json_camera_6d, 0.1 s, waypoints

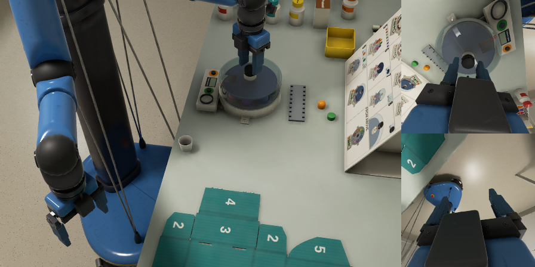R -247 187 1150, 5 66 75, -66 59 -48, 94. L 136 -187 1485, 5 67 74, -63 -56 54, 43. Base. Camera 1113, -5 -66 -75
{"right": {"position": [-0.247, 0.187, 1.150], "rotation": [0.752, 0.465, -0.467, -0.657, 0.585, -0.475], "gripper": 0.094}, "left": {"position": [0.136, -0.187, 1.485], "rotation": [-0.774, 0.499, -0.389, -0.631, -0.555, 0.542], "gripper": 0.043}, "base": [0.000, 0.000, 0.000]}

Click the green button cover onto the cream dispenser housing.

{"right": {"position": [-0.247, 0.187, 1.150], "rotation": [0.752, 0.465, -0.467, -0.657, 0.586, -0.475], "gripper": 0.094}, "left": {"position": [0.178, -0.191, 1.452], "rotation": [-0.561, 0.638, -0.528, -0.826, -0.388, 0.409], "gripper": 0.040}, "base": [0.000, 0.000, 0.000]}
